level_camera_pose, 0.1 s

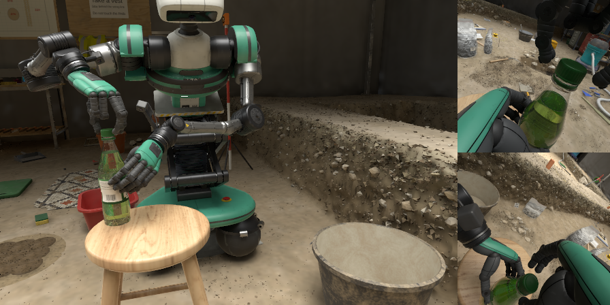R -290 106 731, 1 100 0, 92 -1 -39, 45, tips 15 17 124, 24 77 125, 7 77 125, -10 40 66, -21 39 59. L -287 231 732, -76 58 -29, -35 2 94, 53, tips 15 -14 124, 21 -81 125, 4 -82 125, -13 -76 122, -27 -78 109. Camera 795, -1 23 97, 100 3 0
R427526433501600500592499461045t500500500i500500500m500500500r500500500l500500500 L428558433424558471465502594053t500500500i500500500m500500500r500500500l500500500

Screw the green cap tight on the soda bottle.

R427526433501600499600499501037t500506499i500498500m499497499 L428558433424558471465502594038t502465491i500521497m500512498r500502499
